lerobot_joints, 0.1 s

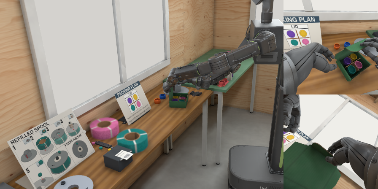R joints 28 6 -61 75 -77 -56 102, 608 18 166, 88 -1 -48, 48 0 88, 9, tips 13 31 104, 21 52 106, 7 52 106, -8 36 47, -18 35 43. L joints 76 40 -99 65 122 -37 12, 618 158 161, -28 -59 -76, -96 16 22, 16, tips 13 -25 104, 20 -54 105, 5 -54 105, -8 -34 55, -18 -33 50. Torso joints 728. Base. Camera 306 1891 871, 27 -88 -38, -96 -26 -7
{"right_j1.pos": 27.8, "right_j2.pos": 6.3, "right_j3.pos": -60.7, "right_j4.pos": 75.0, "right_j5.pos": -76.8, "right_j6.pos": -56.4, "right_j7.pos": 101.9, "right_grip.pos": 11, "right_thumb_x.pos": 13.3, "right_thumb_y.pos": 30.5, "right_thumb_z.pos": 103.8, "right_index_x.pos": 20.6, "right_index_y.pos": 52.2, "right_index_z.pos": 106.1, "right_middle_x.pos": 6.6, "right_middle_y.pos": 52.2, "right_middle_z.pos": 105.9, "right_ring_x.pos": -8.2, "right_ring_y.pos": 35.6, "right_ring_z.pos": 47.1, "right_little_x.pos": -18.2, "right_little_y.pos": 34.7, "right_little_z.pos": 43.2, "left_j1.pos": 75.6, "left_j2.pos": 39.7, "left_j3.pos": -98.6, "left_j4.pos": 65.5, "left_j5.pos": 121.9, "left_j6.pos": -36.6, "left_j7.pos": 12.4, "left_grip.pos": 20, "left_thumb_x.pos": 12.9, "left_thumb_y.pos": -24.9, "left_thumb_z.pos": 104.3, "left_index_x.pos": 19.7, "left_index_y.pos": -53.9, "left_index_z.pos": 105.0, "left_middle_x.pos": 5.4, "left_middle_y.pos": -53.6, "left_middle_z.pos": 105.5, "left_ring_x.pos": -8.2, "left_ring_y.pos": -33.6, "left_ring_z.pos": 55.5, "left_little_x.pos": -18.0, "left_little_y.pos": -32.7, "left_little_z.pos": 50.2, "t1.pos": 728.4, "forward.pos": 0.0, "left.pos": 0.0, "turn_left.pos": 0.0}

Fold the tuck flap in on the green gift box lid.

{"right_j1.pos": 27.5, "right_j2.pos": 6.4, "right_j3.pos": -56.4, "right_j4.pos": 81.5, "right_j5.pos": -63.2, "right_j6.pos": -54.0, "right_j7.pos": 87.4, "right_grip.pos": 24, "right_thumb_x.pos": 12.3, "right_thumb_y.pos": 24.5, "right_thumb_z.pos": 104.8, "right_index_x.pos": 19.5, "right_index_y.pos": 56.8, "right_index_z.pos": 105.6, "right_middle_x.pos": 5.5, "right_middle_y.pos": 56.9, "right_middle_z.pos": 105.4, "right_ring_x.pos": -8.2, "right_ring_y.pos": 34.6, "right_ring_z.pos": 52.1, "right_little_x.pos": -18.1, "right_little_y.pos": 33.7, "right_little_z.pos": 46.1, "left_j1.pos": 75.6, "left_j2.pos": 39.7, "left_j3.pos": -98.6, "left_j4.pos": 65.5, "left_j5.pos": 121.9, "left_j6.pos": -36.6, "left_j7.pos": 12.4, "left_grip.pos": 20, "left_thumb_x.pos": 13.0, "left_thumb_y.pos": -24.7, "left_thumb_z.pos": 104.4, "left_index_x.pos": 19.7, "left_index_y.pos": -54.0, "left_index_z.pos": 105.0, "left_middle_x.pos": 5.4, "left_middle_y.pos": -53.0, "left_middle_z.pos": 105.0, "left_ring_x.pos": -8.2, "left_ring_y.pos": -34.2, "left_ring_z.pos": 55.2, "left_little_x.pos": -17.6, "left_little_y.pos": -32.2, "left_little_z.pos": 49.8, "t1.pos": 728.4, "forward.pos": 0.0, "left.pos": 0.0, "turn_left.pos": 0.0}
